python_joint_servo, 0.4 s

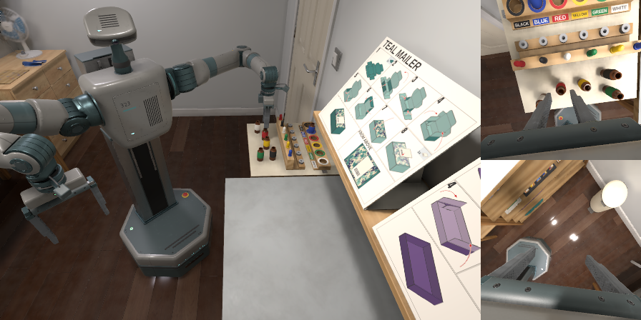R joints -25 120 31 127 -66 76 -132, 436 -372 235, 0 0 -100, 0 -100 0, 128. L joints 105 103 -101 130 90 -95 76, 322 539 109, 0 0 -100, 75 -66 0, 47. Torso joints 648. Base. Camera 1061 -334 856, -55 51 -66, 68 73 0
right.servo_j([-0.432, 2.102, 0.545, 2.212, -1.149, 1.330, -2.297])
right.gripper.move(0.128)
left.servo_j([1.841, 1.804, -1.768, 2.275, 1.566, -1.658, 1.321])
left.gripper.move(0.047)
torso.move(0.648)
base.move(0.000, 0.000, 0.000)

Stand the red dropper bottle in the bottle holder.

right.servo_j([-0.431, 2.102, 0.545, 2.212, -1.148, 1.331, -2.297])
left.servo_j([1.817, 1.806, -1.910, 2.269, 1.462, -1.529, 1.318])
